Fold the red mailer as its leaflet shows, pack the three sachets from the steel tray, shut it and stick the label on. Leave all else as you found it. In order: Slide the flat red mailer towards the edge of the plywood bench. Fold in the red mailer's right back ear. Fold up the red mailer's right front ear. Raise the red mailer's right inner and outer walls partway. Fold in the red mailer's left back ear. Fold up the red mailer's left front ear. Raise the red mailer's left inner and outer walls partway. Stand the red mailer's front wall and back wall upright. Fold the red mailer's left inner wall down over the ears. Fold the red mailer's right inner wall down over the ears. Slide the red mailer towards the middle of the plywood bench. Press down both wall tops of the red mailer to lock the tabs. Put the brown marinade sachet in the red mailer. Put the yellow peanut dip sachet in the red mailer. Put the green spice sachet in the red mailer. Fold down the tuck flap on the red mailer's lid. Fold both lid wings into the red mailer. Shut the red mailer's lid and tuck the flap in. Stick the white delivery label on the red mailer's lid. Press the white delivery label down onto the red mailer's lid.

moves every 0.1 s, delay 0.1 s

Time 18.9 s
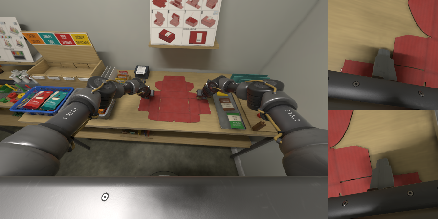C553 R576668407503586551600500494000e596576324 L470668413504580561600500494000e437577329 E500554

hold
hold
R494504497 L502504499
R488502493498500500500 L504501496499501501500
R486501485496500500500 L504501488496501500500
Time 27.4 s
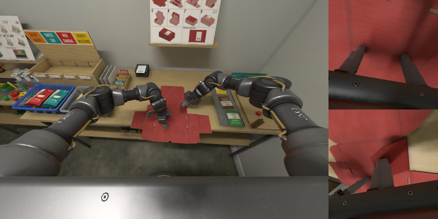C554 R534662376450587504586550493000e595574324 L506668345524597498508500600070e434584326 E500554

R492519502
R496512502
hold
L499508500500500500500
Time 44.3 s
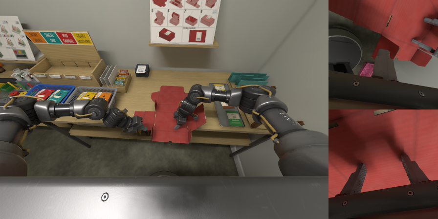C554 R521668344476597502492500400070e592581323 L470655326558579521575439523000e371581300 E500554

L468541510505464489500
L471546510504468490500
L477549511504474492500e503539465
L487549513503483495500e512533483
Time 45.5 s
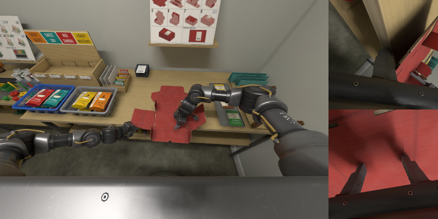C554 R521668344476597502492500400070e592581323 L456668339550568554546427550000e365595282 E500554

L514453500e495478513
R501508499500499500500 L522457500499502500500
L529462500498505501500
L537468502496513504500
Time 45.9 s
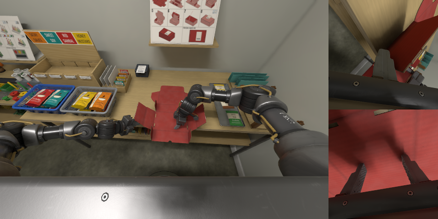C554 R521668344476597502492500400070e592581323 L463651338551569552548427549000e365587289 E500554

L542476504495521506500
L546485505494525509500
L548494505493527510500e549475555
L548503504494527511500e556481550
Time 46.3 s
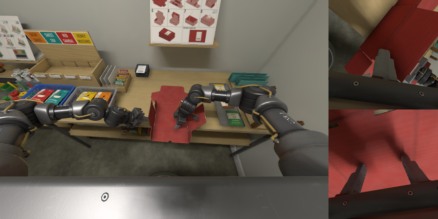C554 R521668344476597502492500400070e592581323 L480644339556577530568436536000e380578309 E500554

L545510502495526510500e557487541
L537513500497521508500e550493530
L526512500498513505500
L514508500499506502500
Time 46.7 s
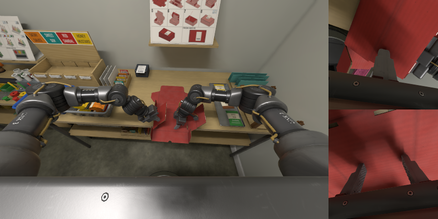C554 R520668344475597502492500400070e591581323 L495648339553584511582446517000e398574322 E500554

L505504500500502501500
hold
hold
hold
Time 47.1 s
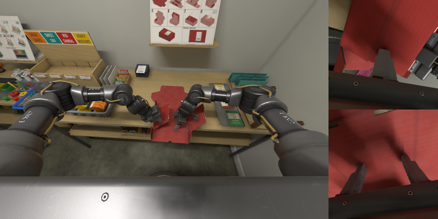C554 R521668344475597502492500400070e592581323 L496649339552585510583447515000e401575322 E500554

hold
hold
L501502502
L501502503
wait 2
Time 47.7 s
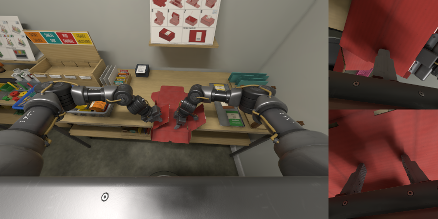C554 R520668344475597502492500400070e592581323 L496649339552585510583447515000e401575322 E500554

hold
L499496497
L497491491
L495485484
L494481479
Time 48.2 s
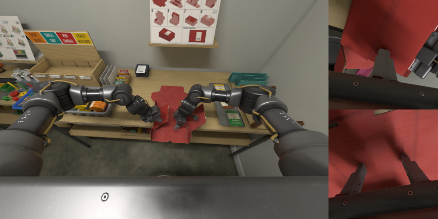C554 R520668344475597502492500400070e592581323 L495647337552585510583447516000e399573322 E500554

L494479476
L495481476499498499540
L503496477495487494540
L511512479491475488540
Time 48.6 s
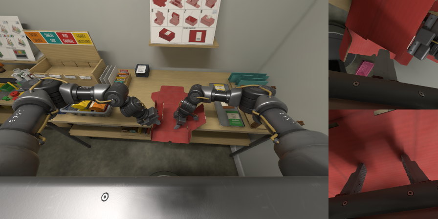C554 R520668344475597502492500400070e592581323 L493639327553584511582446518000e395572321 E500554

L515522480488467485540
L515524481488465484540e493553473
L515525480488465483528e495558465
L515526480489466484500
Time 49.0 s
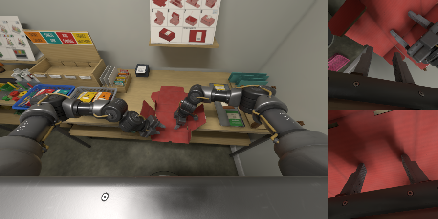C554 R521668344475597502492500400070e592581323 L499647319562575524553438558053e392592311 E500554

L513531486490469486500
L511537494491473488500
L506539505494481492500
L503536513497488495500
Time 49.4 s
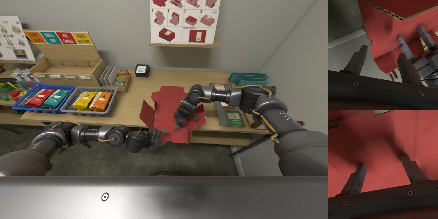C554 R521668344475597502492500400070e592581323 L504660314562568539514442580060e393615292 E500554

L502527520
L502517521499498499500
L501499515494498503500
L499484509488497507500e514474541
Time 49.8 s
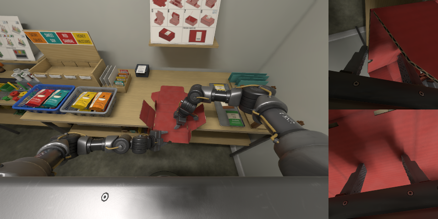C554 R520668344475597502492500400070e592581323 L504669320561568542506444583060e396616291 E500554

L498475510485496510500
L498475515484495511500
R501508499 L498478522483495513500
L499484526481496514500
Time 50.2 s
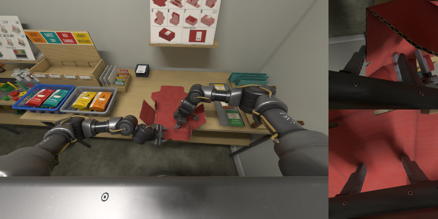C554 R521668344476597502492500400070e592581323 L504660323549582529508463593061e407601312 E500554

L501494529481496515500
L503504529481496515500e545465529
L504512528484497513500e542469522
L504516527487499510500e538478515
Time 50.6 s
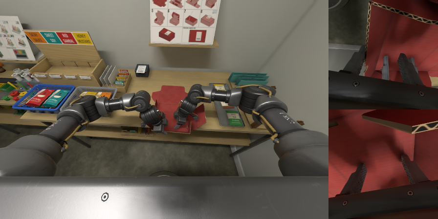C554 R521668344475597502492500400070e592581323 L504659332532595507508490599060e424588324 E500554

L503516520492500507500
L502514510
L503515504
L504518502
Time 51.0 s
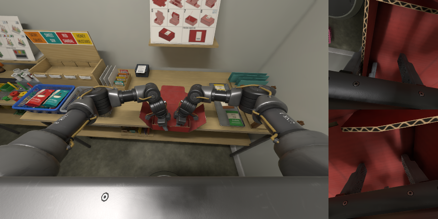C554 R520668344475597502492500400070e591581323 L506664338524597498508500600060e432586325 E500554

L504517502
L503514502
L502511502
hold
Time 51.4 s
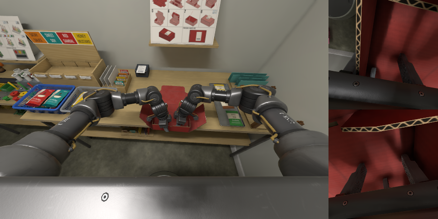C553 R521668345476597502492501400070e592581324 L507668338524597499508499600060e434588325 E500554

hold
R501496501
R502483505
R509466518500500498500
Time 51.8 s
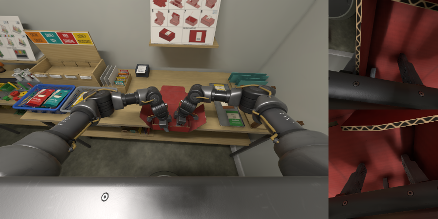C553 R521667344476597502492500400071e592579324 L507668338524597500508498600060e433588325 E500554

R519458530499500496527
R529461541498500493500e497460511
R535470545497501492500e491463511
R537474548497501491500e485459511
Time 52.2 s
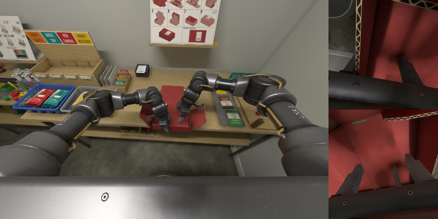C553 R529652356482598501492499400096e591565328 L507668339524597501508498600060e433588325 E500554

R537478547497501491500e478458511
R534492542498500492500e475470508
R529510534499500493500
R519530520
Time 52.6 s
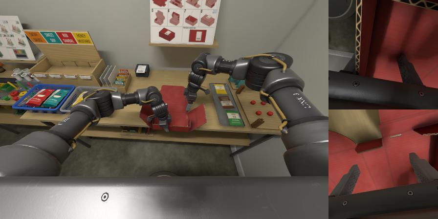C553 R543645372493600497491497400098e583554332 L507668339524597501508498600060e434588325 E500554

R510542509
R504540502
R502531500
R500517497
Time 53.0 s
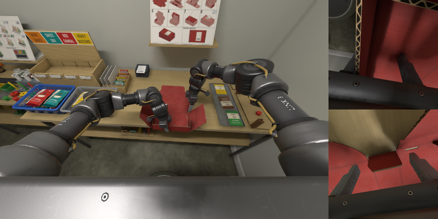C553 R547658375496600497491497400098e578563331 L507668338524597501508498600060e433588325 E500554

R500507492500501500497
R500499491
R500493492
R500488491
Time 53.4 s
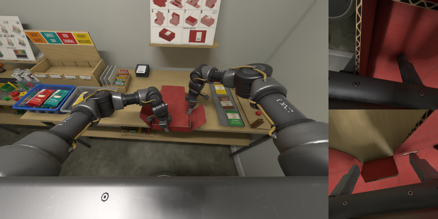C553 R546660372496600498490497401095e582563331 L507668339524597501508497600060e433588325 E500554

R499484487499500500488
R499482483
R498484479498499500485
R499489476
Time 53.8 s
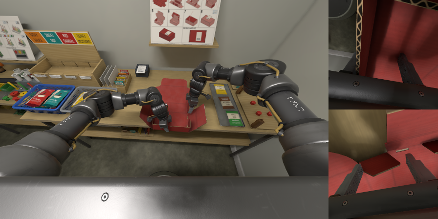C554 R546652367496600500490499401078e589558329 L507668338524597500508497600060e433588325 E500554

R498494473497499500497
R499499472
R499503472e512500496
R498507472e509503497
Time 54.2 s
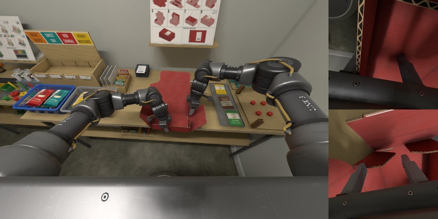C553 R545649357496600499490499400069e595557328 L507668338524597501508497600060e433588325 E500554

R498511475498500500500e507506497
R499512481500500500500
R500511488503500500500
R501509495
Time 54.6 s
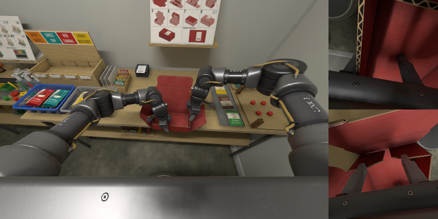C553 R544651349496600501491500400068e598559327 L507668339524597501508497600060e433588325 E500554

R501506499500500500500
hold
hold
L501501500
L501491500
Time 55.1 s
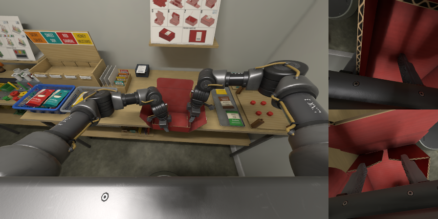C553 R544651348496600503490503401068e599559327 L507668338524597501508497600060e433588325 E500554

L501475500e497482507
L499460500e495465513
L492454496e488454515
L481456492499500500500e478456512
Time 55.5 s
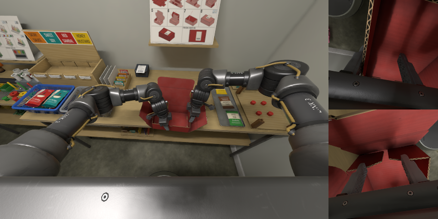C554 R544651347496600503490502401068e599558326 L507658338524597499508499600060e431577328 E500554

L464466485e462462506
L449476480500501500497e447474498
L439483478506505499497e437482490
L437488479513511497500
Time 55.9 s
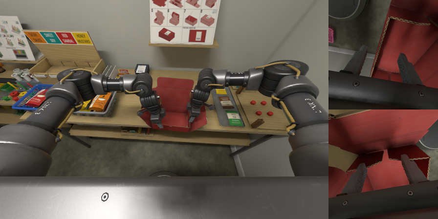C554 R543651347496600503490502400068e598558326 L492644332525597500509498600060e412565328 E500554

L438499484520517496500
L441509489524520495500
L452515495524521495500
L464516499524520495500
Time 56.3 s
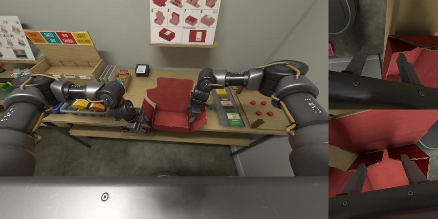C554 R544651347496600503490502400068e599558326 L468645326533592520530470591057e381571313 E500554

L473515501524519495500
L474517502523518495500
L473518504523518496500
L476519511522516496500
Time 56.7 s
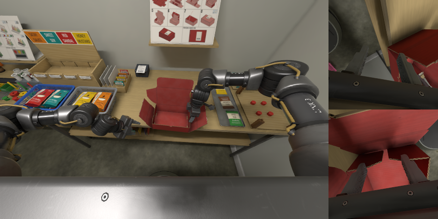C554 R544651347496600503490502400068e599558326 L457651326546581537547442567057e361582286 E500554

L485520520518513496500
L495521527513509497500
L502521530
L508512524502502499500e511507515
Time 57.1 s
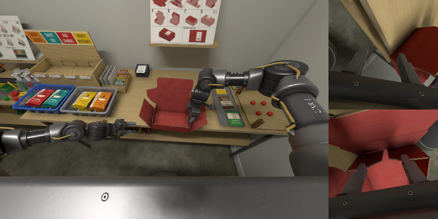C554 R544651347496600503490502400068e599558326 L451659333556570545554428544057e359587279 E500554

L514492512
L519477502500503500500
L524473499501508499500
L528475503502513497500
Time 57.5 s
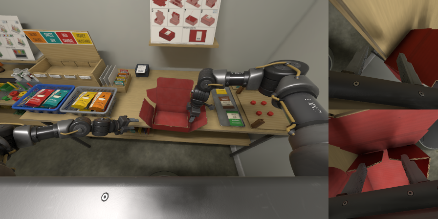C554 R544651347496600503490502400068e599558326 L456655337558569544555427542057e361585284 E500554

L530479508502517496500
L531484512502519495500
L533487513502519495500
L534491513502519495500
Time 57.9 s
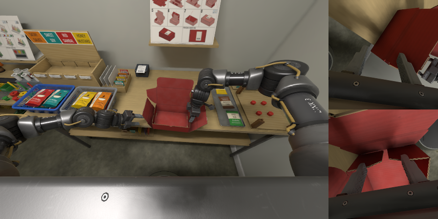C554 R544651347496600503490502400068e599558326 L468647340570564531558423526057e367584293 E500554

L532495514502520495500
L530501512501522496500
L530506508500524498500
R501507499 L528511504501522504500e539492536
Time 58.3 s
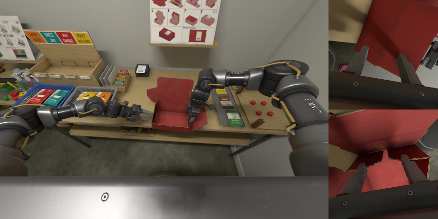C554 R544651347496600503490502401068e599558326 L481646345580559510558419508057e379584305 E500554

L521515501503514515500
L515516500506508524500
L511517499508505528500
L510518502510503529500
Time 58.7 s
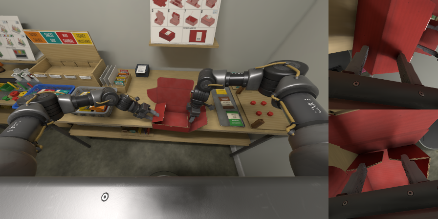C554 R544651347496600503490502400068e599558326 L488651345567574499574433492057e393577317 E500554

L509521507513499530500
L507521514516495529500
L505520521520493528500
L502519527523492525500
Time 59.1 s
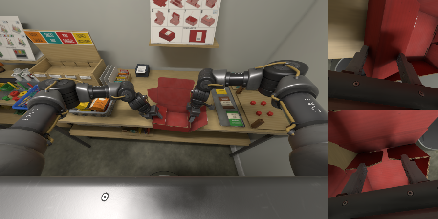C554 R544651347496600502490502400067e599558326 L490657349534593515594469484057e413572327 E500554

L497517532525492521500e554502509
L491512530522493516460
L487505519514496509460
L488502509506498503460
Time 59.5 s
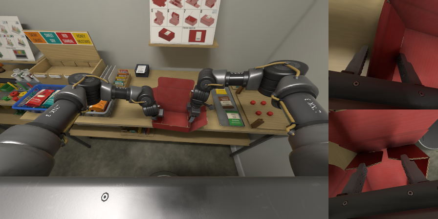C554 R543651347496600502490502400067e598558326 L488663359507589544599498489057e428573330 E500554

L492501503501500500460
L497501501500500500464
hold
hold
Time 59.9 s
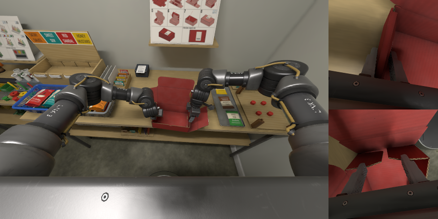C554 R544651348496600502490502401068e599558326 L486662360507588547599498489017e425573329 E500554

hold
hold
hold
R502498498
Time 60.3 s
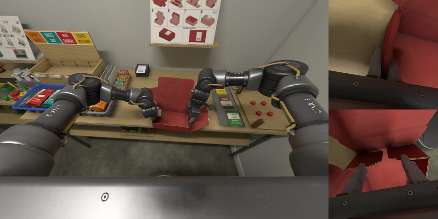C554 R544651348496600502490502400068e599558326 L486663360506588547599499488009e426573329 E500554

R502488495
R503476484e507478499
R506468470501499500500e513468497
R512473454506495501500e526475490
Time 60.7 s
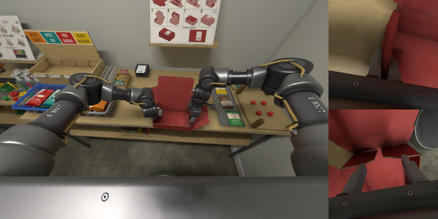C554 R544645343496600502491502400068e601551325 L486663360505588547599500489009e426573329 E500554

R519484446512489503490e536490485
R529502448518483505500
R535514457521479506500
R530517471519481506500 L500502499
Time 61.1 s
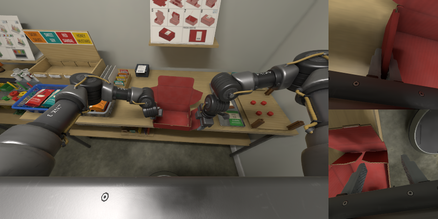C554 R553640323490597520507521402058e620553315 L486662360505588547599500489009e427572329 E500554

R521514485516485505500
R514512492515487504500
R512511493514487504500
R513511493514487504500
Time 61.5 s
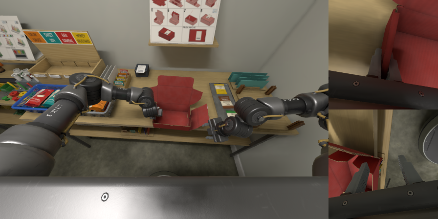C554 R561645317477590538525543413058e640567293 L486662360505588547599500489009e426572329 E500554

R516512494514487504500
R518513496514488503500
R518513497515488504500
R516513499515488504500
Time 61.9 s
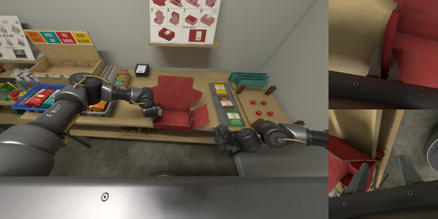C554 R567650314467581548537558427058e653573264 L486662360505588547599500489009e426572329 E500554

R513516509514488504500
R509520520512490503500
R506521528508494502500
R502517527
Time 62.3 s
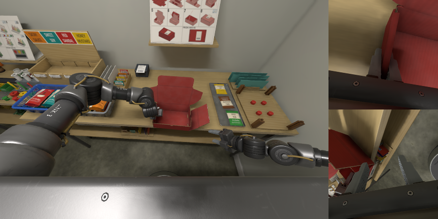C554 R572657318456571556543571444058e654576259 L486662360505588547599500489009e426572329 E500554

R493501518
R485483508500499501500
R478473504501494502500
R475473506502488502500
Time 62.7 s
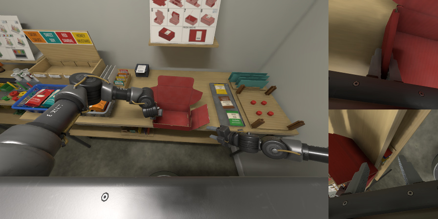C554 R569656324454569556544572447058e653576262 L486662360505588547599500489009e426572329 E500554

R473477511503484503500e496492518
R472481517503482504500
R471486519503481504500
R469490520503481504500
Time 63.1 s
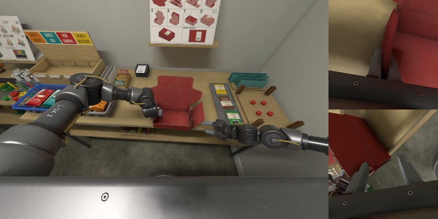C554 R559648329440565547551576460058e650575270 L486663360505588547600500490009e426573329 E500554

R470493520503480505500
R473497519502479505500
R473504515501477503500
R472509511500476499500
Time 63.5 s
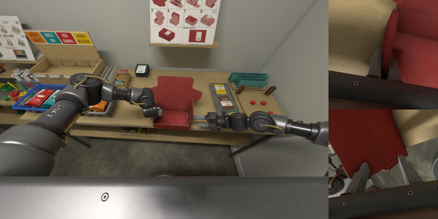C554 R547646336425559530555581478058e643578283 L486663360505588547599500490009e426573329 E500554

R477514506500482489500
R483516503501490479500
R489516501502495473500
R492516502502496470500e465485544
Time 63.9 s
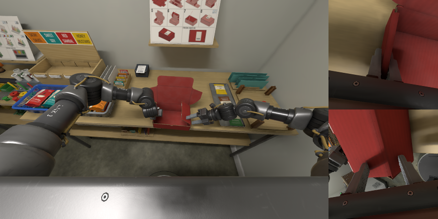C554 R539651338431571514571570492058e633577298 L486663360505588547599500489009e426573329 E500554

R495517507505499469500e457485546
R497519513509503467500
R501519518513506467500
R504519523516508468500
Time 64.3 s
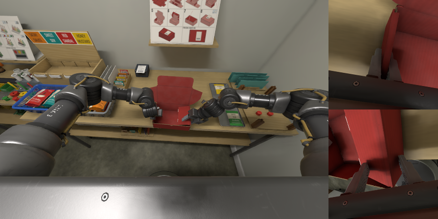C554 R537657342466592520593536496058e615572315 L486663360505588547599500490009e426573329 E500554

R510517529519509472500
R513512531520508476460
R516507520515505485460
R514503508507502493460
